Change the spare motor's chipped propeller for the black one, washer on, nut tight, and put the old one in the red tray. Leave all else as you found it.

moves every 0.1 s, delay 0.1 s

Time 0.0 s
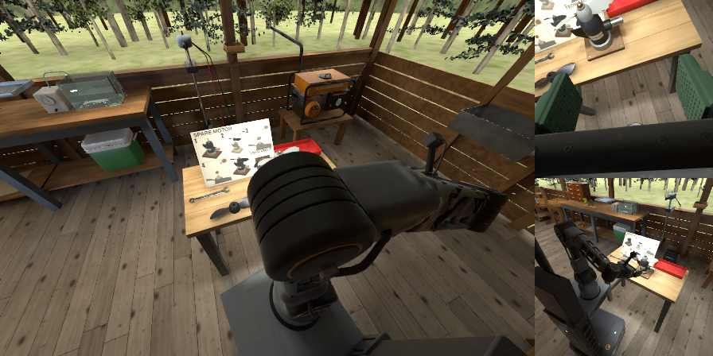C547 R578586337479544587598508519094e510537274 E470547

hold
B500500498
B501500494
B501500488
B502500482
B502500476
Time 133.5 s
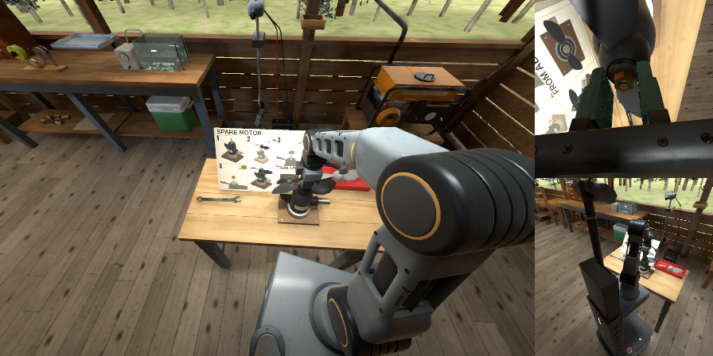C553 R538633344500600500530500405026e547538272 E517553

R501500500500446500486
R500500500500466500500
R500500499500487500500
hold
hold
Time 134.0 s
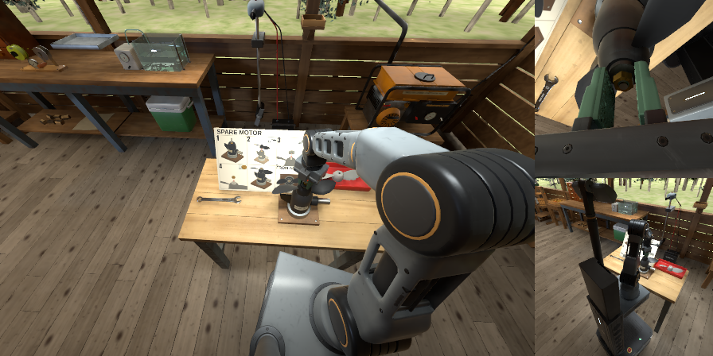C553 R538633344500600500574500433017e547538272 E517553

hold
R501500500500504500500
R501500500500525500495
R501500500500547500500
R501500500500556500500
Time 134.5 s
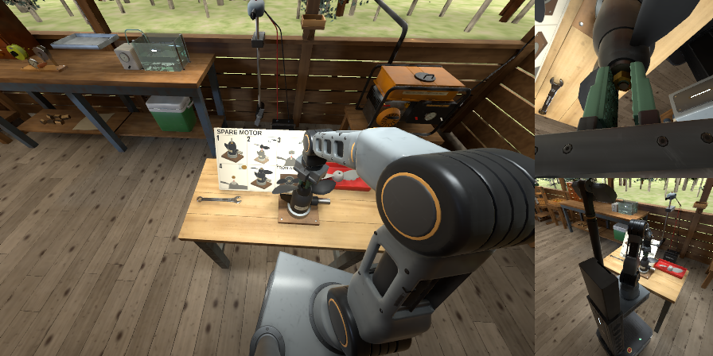C553 R539633344500600500556500417016e547538272 E517553

R501500500500559500500
R501500500500559501500
R501500500500559501500
R501500499499559501500
R501500499499559500500
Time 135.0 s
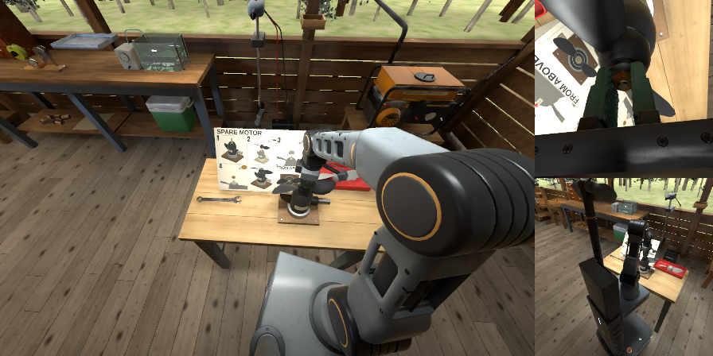C553 R539633344500600500453500412016e547538272 E517553

R501500499499559500500
R501500499500560501500
R501500499500560501500
R500500499499559501500
R500500499499559501500
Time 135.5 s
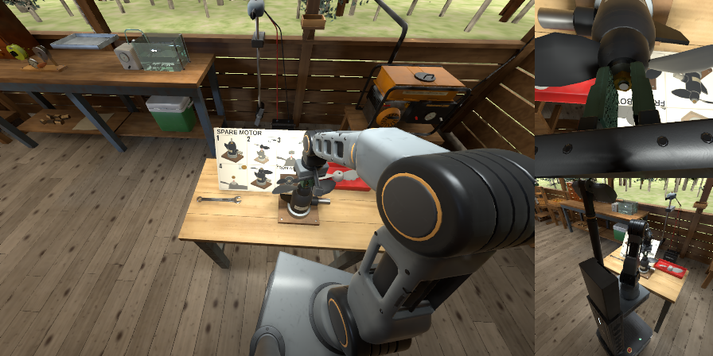C553 R539633344500600501400500502016e547538272 E517553

R500500499499559501500
R500500499500559501500
R500500499500559501500
R500500499500559501500
R500500499500559501500
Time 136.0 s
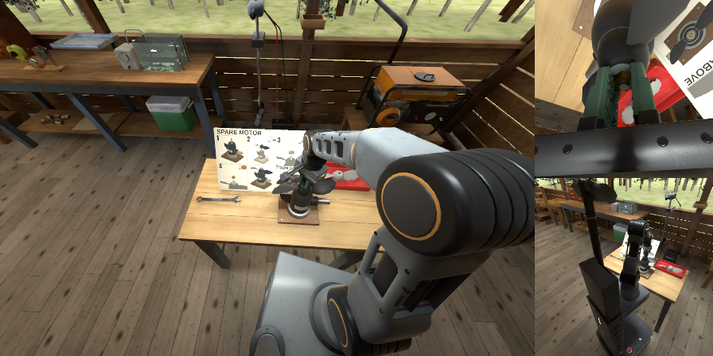C553 R539633344500600500465500594016e547538272 E517553

R500500499499559501500
R500500499499558501500
R500500500500558501500
R500500500500558500500
R500500500500559500500
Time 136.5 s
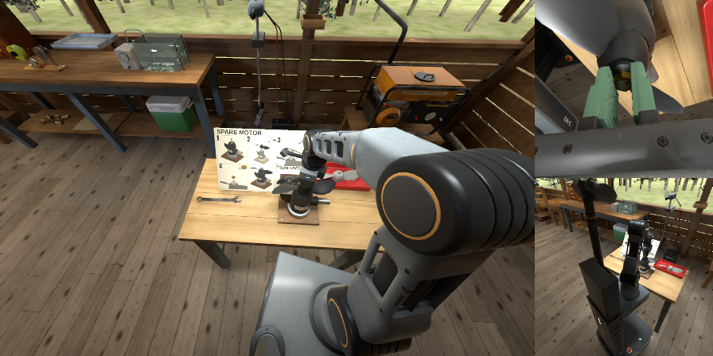C553 R539633344500600500559500581016e547538273 E517553

R500500500500555501500
R500500500500534501500
R500500500500512500500
hold
hold
